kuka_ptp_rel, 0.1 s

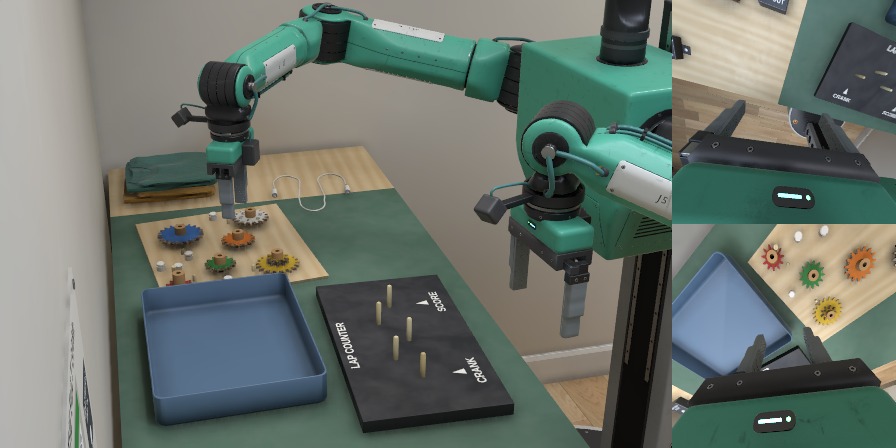R joints 103 33 -98 84 -79 90 -97, 663 -179 979, -1 -1 -100, -54 -84 1, 56. L joints 114 80 -90 121 106 -108 43, 424 416 1057, 0 -1 -100, 0 -100 1, 110. Torso joints 552. Base. Camera 982 1292 1630, -29 -86 -42, -95 33 -1

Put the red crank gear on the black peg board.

R: PTP_REL {A1 -1.42, A2 -0.51, A3 -0.23, A4 -3.60, A5 -0.55, A6 -1.01, A7 0.19}
R: GRIP(48.0)
L: PTP_REL {A1 0.01, A2 0.45, A3 0.11, A4 0.03, A5 -0.07, A6 -0.20, A7 -0.41}
